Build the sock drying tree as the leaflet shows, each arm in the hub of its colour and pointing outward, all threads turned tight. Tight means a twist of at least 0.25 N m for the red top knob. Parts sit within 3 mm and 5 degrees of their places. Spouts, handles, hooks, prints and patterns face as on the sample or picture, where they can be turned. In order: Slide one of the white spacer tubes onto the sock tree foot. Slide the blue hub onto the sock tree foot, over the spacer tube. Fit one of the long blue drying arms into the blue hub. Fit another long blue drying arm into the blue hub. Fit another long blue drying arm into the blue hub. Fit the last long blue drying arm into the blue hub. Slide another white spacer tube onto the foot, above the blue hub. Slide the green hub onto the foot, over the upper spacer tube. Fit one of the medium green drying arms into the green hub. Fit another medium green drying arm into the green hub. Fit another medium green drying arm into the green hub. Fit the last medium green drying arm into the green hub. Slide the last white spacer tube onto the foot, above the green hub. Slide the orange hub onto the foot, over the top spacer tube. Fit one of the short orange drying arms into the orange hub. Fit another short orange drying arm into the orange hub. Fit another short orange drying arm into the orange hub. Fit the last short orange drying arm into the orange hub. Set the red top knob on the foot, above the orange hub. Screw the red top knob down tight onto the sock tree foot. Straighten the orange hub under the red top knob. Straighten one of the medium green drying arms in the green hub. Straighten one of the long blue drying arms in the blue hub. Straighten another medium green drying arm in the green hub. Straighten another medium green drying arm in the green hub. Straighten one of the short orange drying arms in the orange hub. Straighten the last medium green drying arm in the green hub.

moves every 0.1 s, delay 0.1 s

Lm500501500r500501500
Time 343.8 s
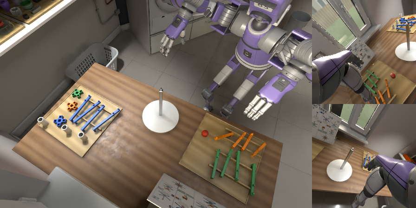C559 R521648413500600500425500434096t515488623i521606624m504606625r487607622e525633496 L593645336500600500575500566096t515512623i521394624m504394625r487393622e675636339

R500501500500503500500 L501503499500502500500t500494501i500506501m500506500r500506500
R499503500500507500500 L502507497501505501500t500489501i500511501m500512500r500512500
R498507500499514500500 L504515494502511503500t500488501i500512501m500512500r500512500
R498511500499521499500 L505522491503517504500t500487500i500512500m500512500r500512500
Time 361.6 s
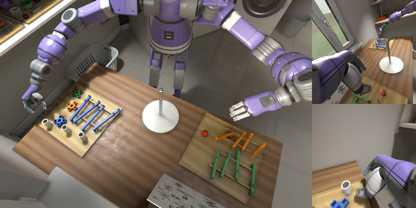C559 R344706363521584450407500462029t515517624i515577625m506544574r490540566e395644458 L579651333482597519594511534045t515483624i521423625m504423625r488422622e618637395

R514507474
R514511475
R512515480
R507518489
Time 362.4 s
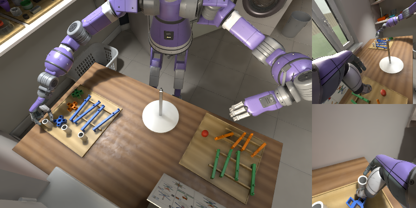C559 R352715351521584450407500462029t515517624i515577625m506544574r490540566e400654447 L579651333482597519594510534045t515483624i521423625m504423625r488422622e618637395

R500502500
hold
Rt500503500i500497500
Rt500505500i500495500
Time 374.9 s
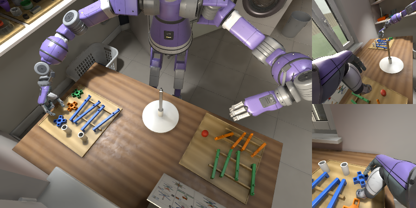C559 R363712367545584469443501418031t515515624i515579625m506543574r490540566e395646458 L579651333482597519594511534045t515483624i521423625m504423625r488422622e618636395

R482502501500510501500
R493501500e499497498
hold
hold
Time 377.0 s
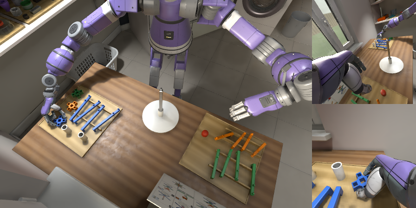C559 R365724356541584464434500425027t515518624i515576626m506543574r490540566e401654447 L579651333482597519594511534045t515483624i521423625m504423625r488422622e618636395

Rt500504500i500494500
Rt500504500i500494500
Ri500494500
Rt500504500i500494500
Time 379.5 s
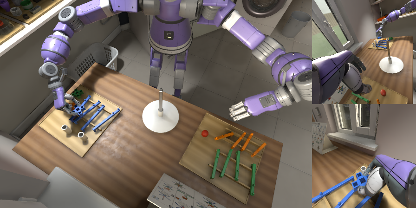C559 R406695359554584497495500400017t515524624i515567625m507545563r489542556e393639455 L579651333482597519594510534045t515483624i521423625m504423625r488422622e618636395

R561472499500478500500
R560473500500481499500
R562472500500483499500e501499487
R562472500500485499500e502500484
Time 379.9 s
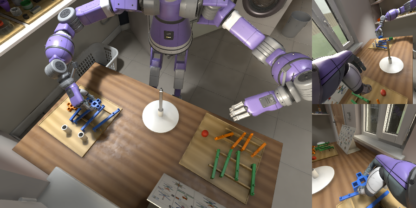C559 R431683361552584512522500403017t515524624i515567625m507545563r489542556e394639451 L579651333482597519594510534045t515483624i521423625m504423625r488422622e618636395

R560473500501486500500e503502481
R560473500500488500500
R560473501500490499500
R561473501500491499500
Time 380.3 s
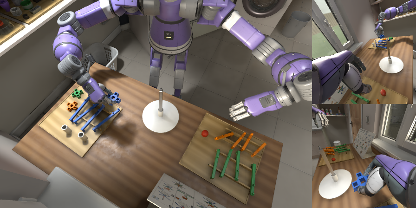C559 R456672362549584521539501408017t515524624i515567625m507545563r489542556e396640443 L579651333482597519594510534045t515483624i521423625m504423625r488422622e618637395

R560474501500492500500
R560474500500494500500
R561473501500495499500
R560474501500496499500
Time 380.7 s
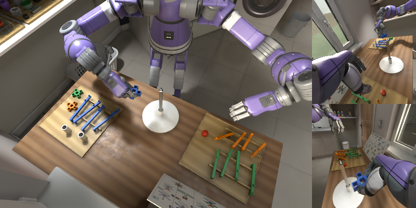C559 R480662364547584526548501412017t515524624i515567625m507545563r489542556e402643429 L579651333482597519594510534045t515483624i521423625m504423625r488422622e618637395

R558475501500496499500e521497460
R550481501500497500500
R539489501500498500500
R525497501
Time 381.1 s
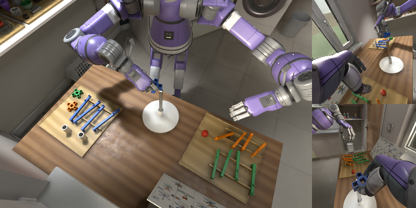C559 R499654365545584528551501414017t515524624i515567625m507545563r489542556e409642417 L579651333482597519594510534045t515483624i521423625m504423625r488422622e618637395

R513502501
R504504500
R501502500
hold
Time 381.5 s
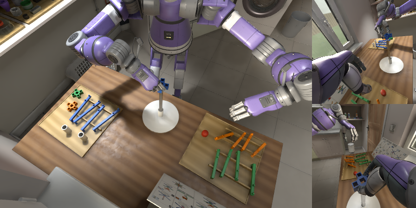C559 R504655365546584528552501414017t515524624i515567625m507545563r489542556e413642413 L579651333482597519594510534045t515483624i521423625m504423625r488422622e618637395

hold
R500501500500499500500
R500503500t503515497r500501500
R500506500
R500509500500500501500
R500511500
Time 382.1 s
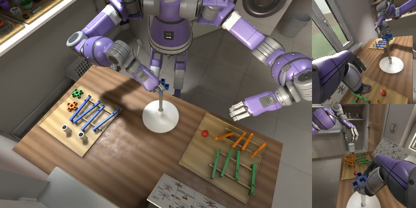C559 R505656365545584529552501415017t516524624i515567625m507545563r489543556e413643413 L579651333482597519594511534045t515483624i521423625m504423625r488422622e618637395

R500512500t500514496
R500515500
R500519500
R500527500
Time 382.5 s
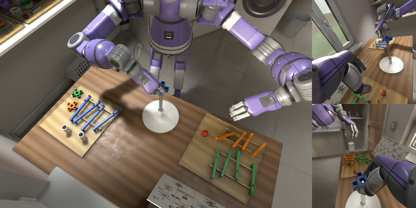C559 R505661365545585529552501415017t516524624i515567625m507545563r489543556e413645414 L579651333482597519594511534045t515483624i521423625m504423625r488422622e618637395

R499534500
R499539500
R500542500499500500500
R501545500
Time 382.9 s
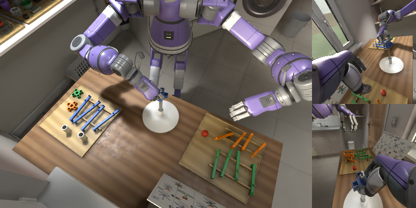C559 R504674365545585529552501415017t515524624i515568625m507545563r489543556e413651418 L579651333482597519594511534045t515483624i521423625m504423625r488422622e618637395

R500544500
R500544500e504514508
R500542500
R500536500
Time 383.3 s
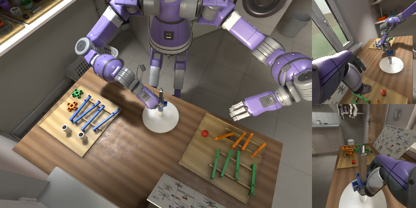C559 R504692365545585529553501415017t515524624i515568625m507545563r489543556e415658422 L579651333482597519594511534045t515483624i521423625m504423625r488422622e618637395

R500530501
R500520500
R500509500
R500503500
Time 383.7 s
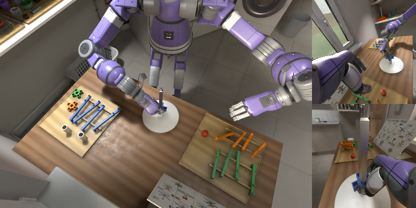C559 R504705365545585528553501415017t515524624i515568625m507545563r489543556e416663424 L579651333482597519594511534045t515483624i521423625m504423625r488422622e618637395

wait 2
Rt501507499i501493499
Rt500501500i500500501
Rt500499500i500501500
R500501500t500498500i500501500
Rt500498500i500502499
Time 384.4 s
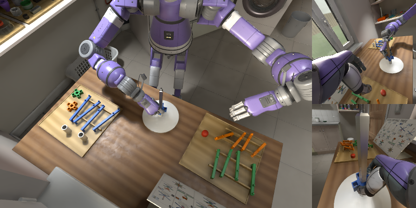C559 R504705365545585528552501415019t515523624i515569626m507545563r489543556e417663424 L579651333482597519594511534045t515483624i521423625m504423625r488422622e618637395

Rt500497500i500503500
Rt500493500i500508500m500499504r500499504
Rt500494500m500500506r501498506
Rt500496500m500500506r501497507
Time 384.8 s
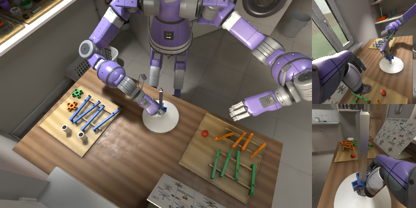C559 R504706365545585528552501415026t515518624i515575626m507544565r489542558e417663424 L579651333482597519594511534045t515483624i521423625m504423625r488422622e618637395

Ri500502500m500500506r500499505
Rm500499505r500500504
hold
R499498500r500500502
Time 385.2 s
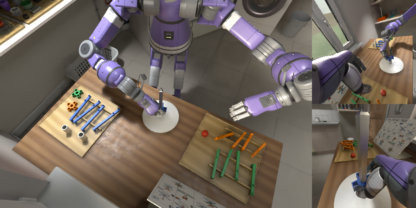C559 R504706365545585528552501415030t515515624i515578626m507544572r490540564e417663424 L579651333482597519594511534045t515483624i521423625m504423625r488422622e618637395

R498495499m500500501
R495492497
R492489495
R488487493
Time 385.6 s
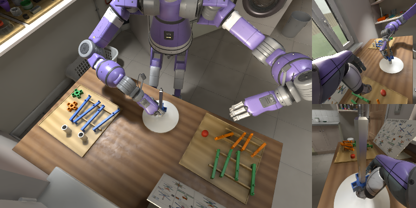C559 R504704365545585528552501415030t515515624i515578626m507543574r490541566e416662424 L579651333482597519594511534045t515483624i521423625m504423625r488422622e618637395

R486488492
R489491493t500503500i500497500
R495497497t500507499i500493499m500500498r500500498
R502502501t500502500i500498500m499500500r500499500
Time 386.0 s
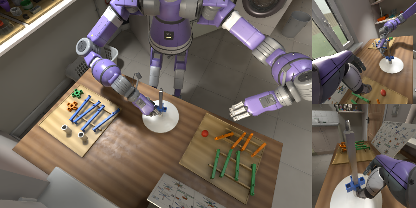C559 R499699362545585528552501415030t515516624i515577626m507543574r490541566e414659424 L579651333482597519594511534045t515483624i521423625m504423625r488422622e618637395

R507505504t500499500i500502500
R508504505m500500501r500500501
hold
hold
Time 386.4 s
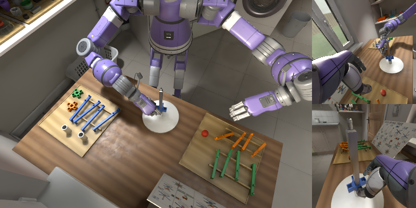C559 R501700363545585528553501415028t515517624i515577625m506543574r490540566e415660424 L579651333482597519594511534045t515483624i521423625m504423625r488422622e618637395

hold
Rt500499500i500502500m500500501
Rt500493502i501508502m499501512
Rt500483502i504515502m498513534
Rt500480500i505523499m499544547
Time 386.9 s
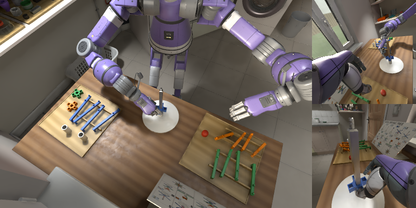C559 R501700363545585528552501415035t515513625i516582627m506543581r490540566e415660424 L579651333482597519594511534045t515483624i521423625m504423625r488422622e618637395

Rt500480498i506517498m500557538
Rt500486497i505511498m502545517
Ri504506499m502525503
Rm501511499
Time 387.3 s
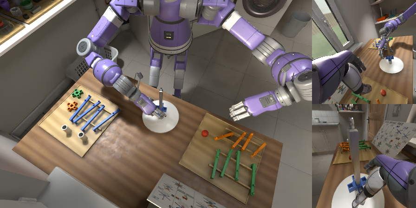C559 R501701363545585528552501415096t515490624i523603625m506598626r490540566e415660424 L579651333482597519594511534045t515483624i521423625m504423625r488422622e618637395

hold
hold
hold
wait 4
R495500500500504501500t500508501i500497500m500496500
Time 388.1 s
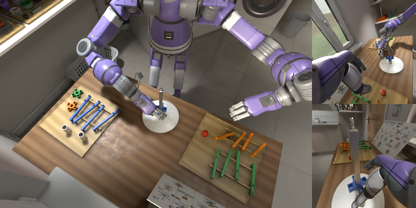C559 R501700363545585528552501415096t515488623i524604625m506606625r490540566e415660424 L579651333482597519594511534045t515483624i521423625m504423625r488422622e618637395

R488500500500509501500t500514501i500492500m500491500
R477499499499516502500t500516501i500490500m500487500
R467498499498523504500t500513500i500493499m500488500
R458498499498529505500t500513500i500492499m500488500
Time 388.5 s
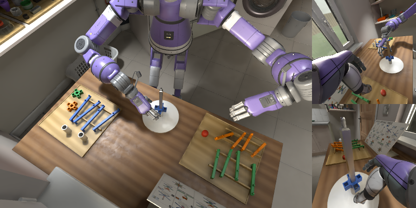C559 R494700362547586520538501407077t515503624i524593626m506596625r490540566e411660428 L579651333482596519594511534045t515483624i521423625m504423625r488422622e618637395

R452499498499533505500t500515500i500489500m500488500
R449501497499533505500t500515500i500488500m500488500
R447502496500534506500t500512500i500488500m500488500e491495523
R446503494501534506500t500509500i500488500m500488500
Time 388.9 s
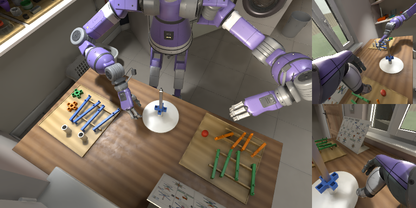C559 R474700359544590497493500400046t515520624i524581625m506581625r490540566e404658440 L579651333482596519593511534045t515483624i521423625m504423625r488422622e618637395

R444504493502534506500t500501500i500488500m500488500
R444506493503534506500t500502500i500495500m500495500
R445506493503534506500t500502500i500495500m500495500
R446506493504534506500t500504499i500498499m500499499
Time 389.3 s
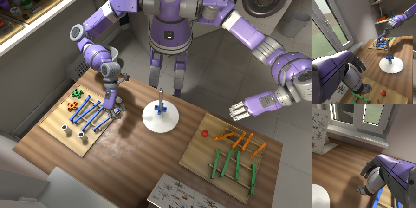C559 R451702355531593481448500415030t515524624i524570626m506569625r490540566e402657446 L579651333482596519593511534045t515483624i521423625m504423625r488422622e618636395

R448507492505535506500t500501500i500497500m500498500e507507487
R452506492506534505500t500502500m500499500
R455506492506534504500t500506499i500496500m500497500r500500498
R459506493506534503500t500501500i500499500m500499500r500500499
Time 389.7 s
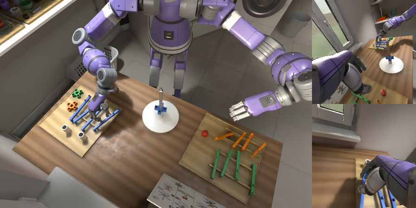C559 R427704351511596476411499454023t515528624i524566625m506566625r490540566e406661440 L579651333482597519594511534045t515483624i521423625m504423625r488422622e618636395

R463506494506535502500t500499500i500501500r500500501
R468504494507535502500i500502500r500500501
R474504495507534501500e521503464
R481503496507535500500m500501500e522500463
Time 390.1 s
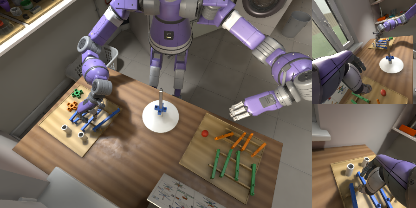C559 R413706348498598482400498501024t515528624i524567625m506566625r490540566e415664428 L579651333482597519594510534045t515483624i521423625m504423625r488422622e618636395

R485501497506534499500
R491500498506531499500
R495499499505527499500e514485470
R498499500503520499500e504478477
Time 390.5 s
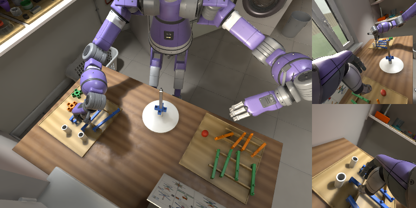C559 R408706348494599491408498540024t515527624i524567625m506567625r490540566e422663418 L579651333482597519594510534045t515483624i521423625m504423625r488422622e618637395

R497498500502514499500e498479485
R499500501501507499500
hold
hold
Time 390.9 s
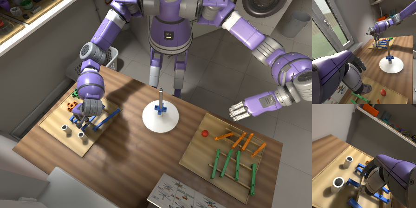C559 R407706348493600494417498556024t515527624i524567625m506567625r490540566e423656411 L579651333482597519594510534045t515483624i521423625m504423625r488422622e618637395

hold
R496504497
R491509494500499500500
R487516491
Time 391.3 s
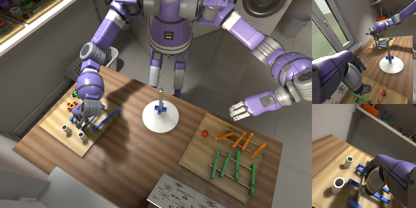C559 R406708347493600494417498555024t515527624i524567625m506567625r490540566e424656410 L579651333482597519594511534045t515483624i521423625m504423625r488422622e618637395

R487521490500499500500
R491523493
R496521497
R498516499
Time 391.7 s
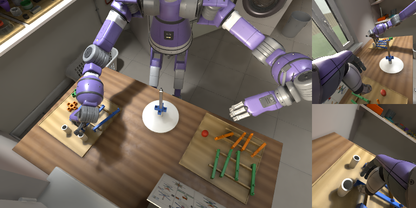C559 R402715344494600494416498554024t515527624i524567625m506567625r490540566e428656407 L579651333482597519594510534045t515483624i521423625m504423625r488422622e618637395

R500510500
R500505500
hold
hold
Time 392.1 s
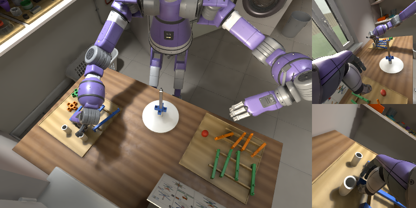C559 R402719344494600494416498554024t515527624i524567625m506567625r490540566e430657407 L579651333482597519594511534045t515483624i521423625m504423625r488422622e618637395

Rt500502500i500498500m500498500
Rt500504500i500495500m500496500
Rm500496500
Rt500503500i500495500m500496500
Rt500503500i500495500m500496500
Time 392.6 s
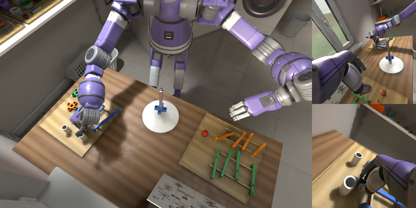C559 R402719344494600494416498554017t515531624i524562625m506563625r490540566e430657407 L579651333482597519594511534045t515483624i521423625m504423625r488422622e618637395

Rt500503500i500495500m500496500
Rt500503500i500495500m500495500
Rt500499500i500498500m500495500
Ri500500499m500495500
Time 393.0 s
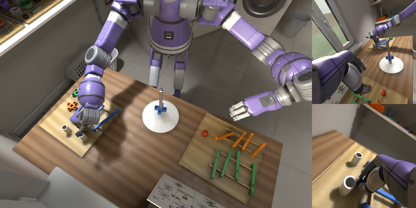C559 R402719344494600494416498554010t515533624i524558626m506558625r490540566e430657407 L579651333482597519594511534045t515483624i521423625m504423625r488422622e618637395

Rt500506499i499497499m500499499
Rt501516496i499493498m500497498r500500498
Rt502523492i498490497m499494496r500500497
Ri498489496m499491495
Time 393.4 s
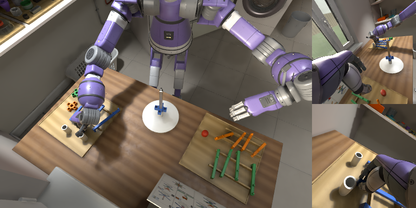C559 R402719344494600494416498554008t515534624i524557626m507558625r490540565e430657407 L579651333482597519594511534045t515483624i521423625m504423625r488422622e618637395

Rt503521492i497488495m499489495r500500497
Rr500500497
hold
Rr500500497
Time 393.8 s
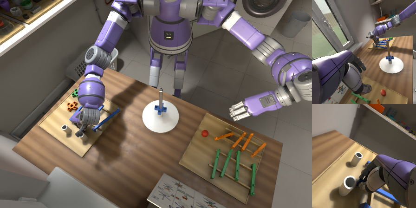C559 R402719344494600494416498554007t515535624i523556625m506557625r490540561e430657407 L579651333482597519594511534045t515483624i521423625m504423625r488422622e618637395

R500499500
R500495500
R500490500500499500500m499490495r500501498
R502484500500496500500
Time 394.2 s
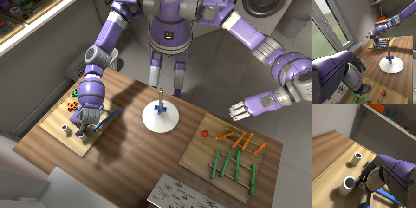C559 R402718344493600494416498554007t515535624i523556625m506557625r490540559e429657407 L579651333482597519594511534045t515483624i521423625m504423625r488422622e618637395

R504481500500493500500e486495509
R508481500500485500500r500501499e481496515
R512483500500477500500e478498520
R518488502500470500500e477501525
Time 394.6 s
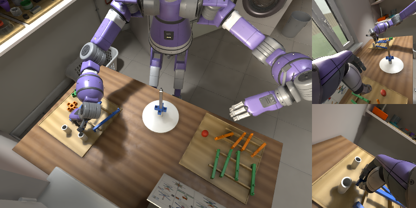C559 R404710344494600493408498540007t515535624i523556625m506557625r490542557e424656410 L579651333482597519593511534045t515483624i521423625m504423625r488422622e618637395

R522491502500467500500r500501499e478499525
R526493502500464500500e478497525
R528492501500463500500
R531492502500463500500
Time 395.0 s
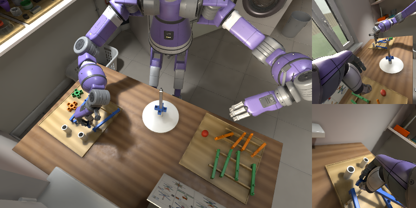C559 R414707345498600491400497494007t515535624i523556625m506557625r490543556e414655420 L579651333482596519594511534045t515483624i521423625m504423625r488422622e618636395

R533491502500463500500
R536492503500464499500
R539491502500464499500
R542491503500464499500e490490510
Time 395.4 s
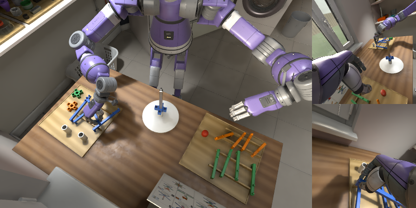C559 R428703346502600491417497445007t515535624i523556625m506557625r490543556e408653428 L579651333482596519594511534045t515483624i521423625m504423625r488422622e618637395

R545491503500463500500
R546491503500464499500
R548491503500464499500
R549491504500464499500
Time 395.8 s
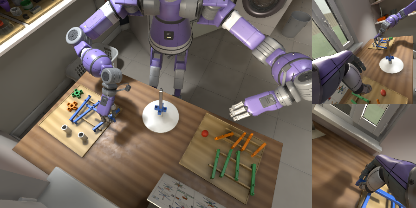C559 R447700348507600494455497411007t515535624i523556625m506557625r490543556e404650431 L579651333482597519594511534045t515483624i521423625m504423625r488422622e618637395

R551491504500464499500e501494493
R552491504500463499500e503494489
R552490503499463499500e505495485
R549492504500464499500
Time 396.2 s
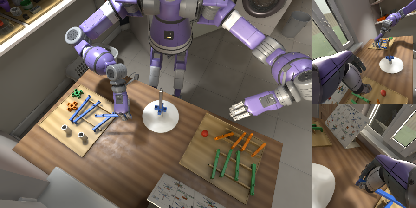C559 R467696351509600498505497400007t515535624i523556625m506557625r490543556e405648428 L579651333482597519594511534045t515483624i521423625m504423625r488422622e618636395

R547492504500464499500
R543492503500464499500
R541493502500463499500
R537494502500463500500
